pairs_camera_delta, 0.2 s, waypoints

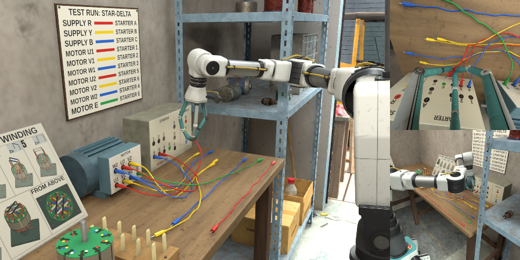R -15 29 1414, -12 92 36, -78 14 -61, 6, tips 0 -14 199, 6 4 197, -7 4 198. Base. Camera 533, -1 -96 -27

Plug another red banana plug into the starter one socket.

position x=-30 y=+3 z=-26 rotation rx=+2.8 ry=-16.0 rz=-3.4 grip=-6 thumb thumb_x=+1 thumb_y=+16 thumb_z=-6 index index_x=-4 index_y=-12 index_z=-4 middle middle_x=+3 middle_y=-10 middle_z=-3 | base forward=+0 left=+0 turn_left=+0.0
